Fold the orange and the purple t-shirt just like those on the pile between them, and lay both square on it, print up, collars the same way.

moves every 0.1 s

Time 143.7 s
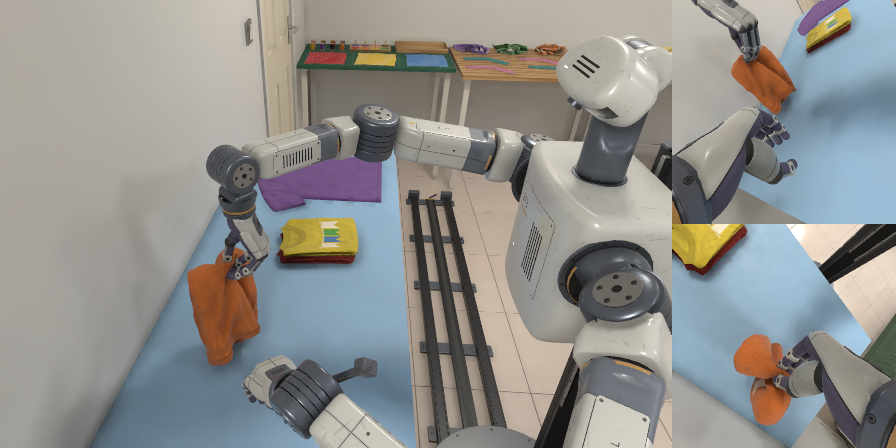C534 R448651437441581496581559506000t516537625i522551626m504550626r487547621l472549610e518599483 L478673374494599512547514413033t514477624i521429625m504429625r487428622l472427609e552635294

R513516499500499505500
R522515499500498504500
R525514499499499504500e504501527
R524514499499500504500e505500524
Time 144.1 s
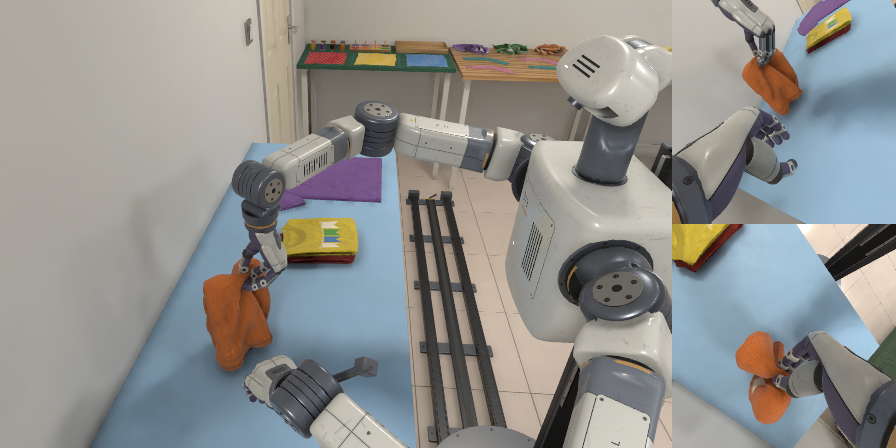C534 R456657436436577494577564507000t516537625i522551626m504550626r487547621l472549610e519601493 L478673374493599512547514413033t514477624i521429625m504429625r487428622l472427609e552635294

R524514499499500504500e505499521
R523513500500500504500e505502519
R523513501500500504500e505502518
R523515501499500504500
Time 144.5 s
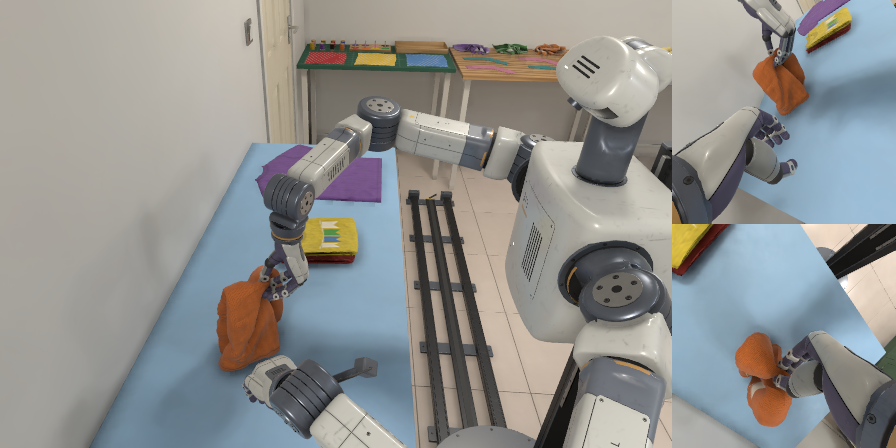C534 R465663436432573494572569507000t516537625i522551626m504550626r487547621l472549610e521601501 L478673374494599512547514413033t514477624i521429625m504429625r487428622l472427609e552635294

R522515501499500504500
R521516501499500504500
R520517500500500505500
R519518500500499505500
